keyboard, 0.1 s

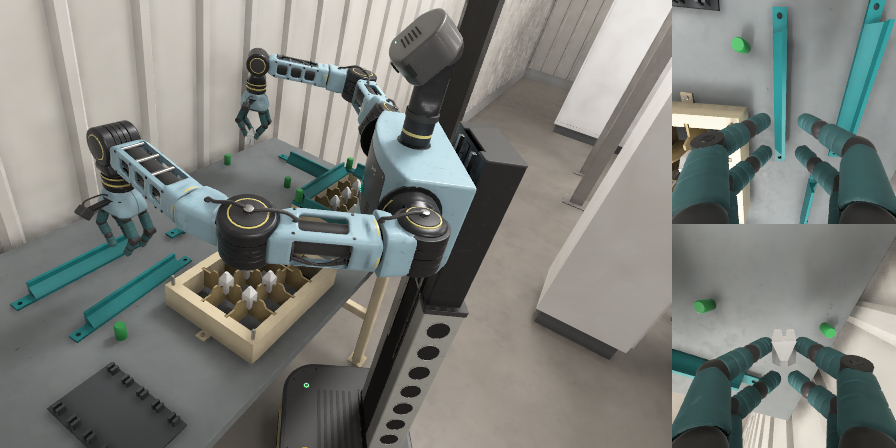R -164 612 1313, -1 100 1, -98 -1 19, 19, tips 19 -17 131, 19 18 131, -19 11 129, -19 -11 129. L -324 609 701, 0 100 0, -88 0 47, 25, tips 19 20 131, 19 -20 131, -19 -20 131, -19 19 131. Base. Camera 760, 10 57 81, 99 -17 0

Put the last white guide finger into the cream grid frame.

R> d1 r1 s23 q3 x15 middle 0 1 0 ring 0 -1 0
